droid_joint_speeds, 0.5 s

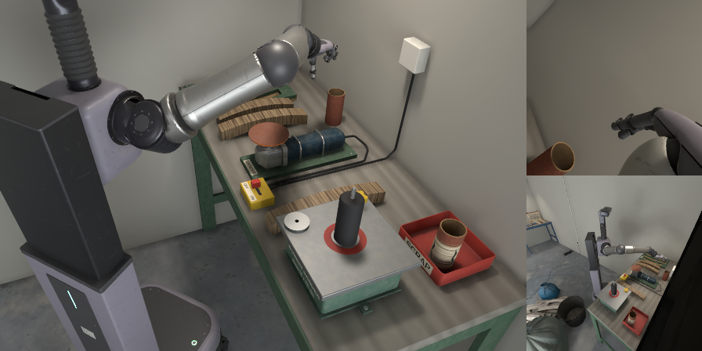R joints 140 50 31 91 64 38 -109, 637 -318 240, 33 -10 -94, 90 -26 35, 81, tips 13 -8 104, 20 87 105, 5 86 105, -8 34 55. Torso joints 754. Base. Camera -496 -707 803, 68 35 -64, 46 -89 0

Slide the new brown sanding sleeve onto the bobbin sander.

[-0.71, -0.37, 0.09, -0.89, 0.34, -0.43, -0.23, 0.00, 0.000, 0.000, 0.000, 0.000, 0.000, 0.000, 0.000, 0.000, 0.000, 0.000, 0.000, 0.000, 0.000, 0.000, 0.000, 0.000]
